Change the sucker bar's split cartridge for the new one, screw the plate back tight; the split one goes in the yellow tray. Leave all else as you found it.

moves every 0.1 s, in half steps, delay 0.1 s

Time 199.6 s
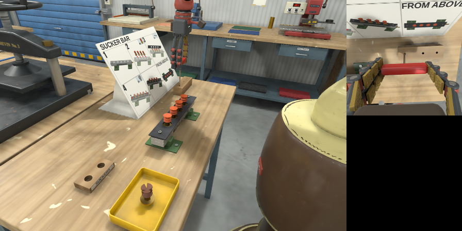C532 R508574478499600500540501592088e567446413

R504504497
R503504499
hold
hold
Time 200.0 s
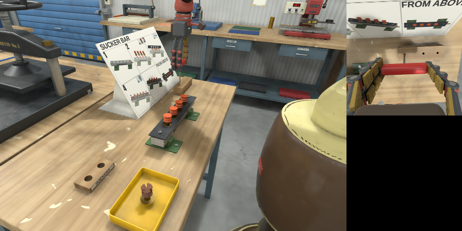C532 R508575478499600500540501592088e567447414

hold
R502510496
R502526496
R502534496
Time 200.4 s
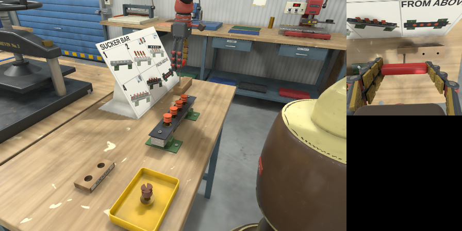C532 R508578478499600500540501592088e566448414

R501530498500500500515
R501516498
hold
hold
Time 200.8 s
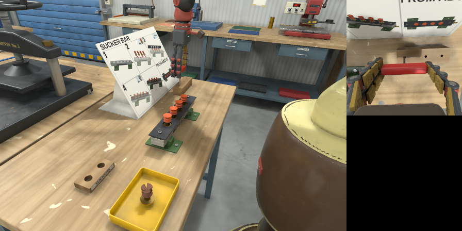C532 R508583478499600500540501592089e565450416

hold
hold
hold
hold
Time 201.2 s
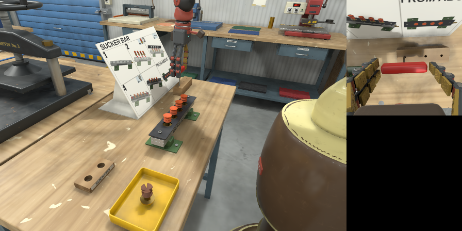C532 R508583478499600500540501592103e565450416

hold
hold
R502476496
R502452496
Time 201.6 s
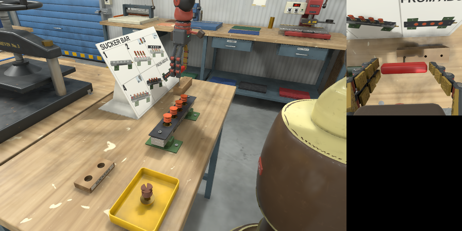C532 R508582478500600499540501592103e565450416

R502428496
R507422495500500500528
R523422489
R540432482
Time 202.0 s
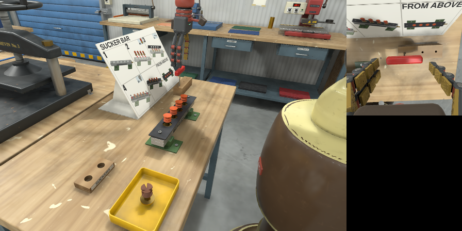C532 R510567478499600500540500592103e570443410

R560446474
R569462469
R561478472
R541486480
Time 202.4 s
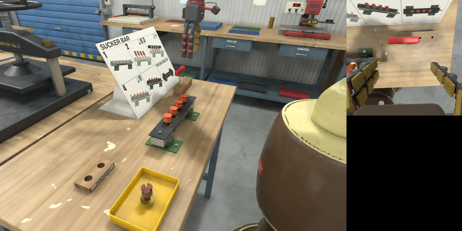C532 R522559472498600500540500592117e580436403

R521494490
hold
hold
R502496496
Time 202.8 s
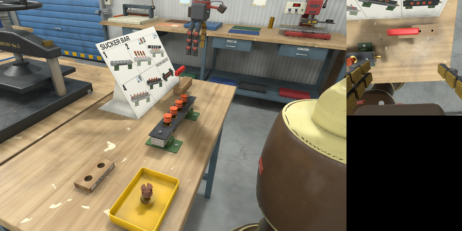C532 R524559472499600500540501592131e581435402

hold
hold
hold
R504496497
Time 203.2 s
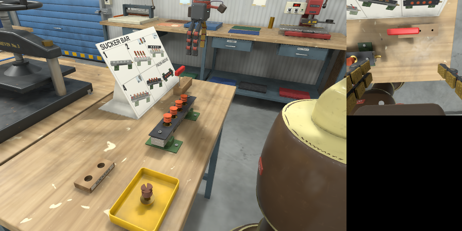C532 R524559471499600500540501592131e581435402

hold
hold
hold
hold
hold
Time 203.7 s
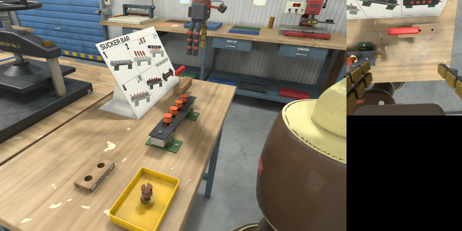C532 R525559471499600500540501592131e581435402

hold
hold
hold
hold
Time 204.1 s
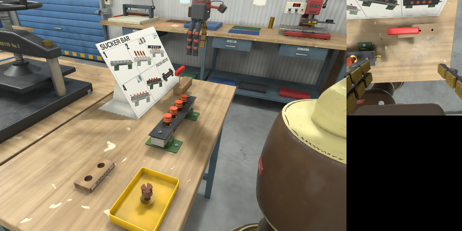C532 R525559471499600500540501592131e581435402

done
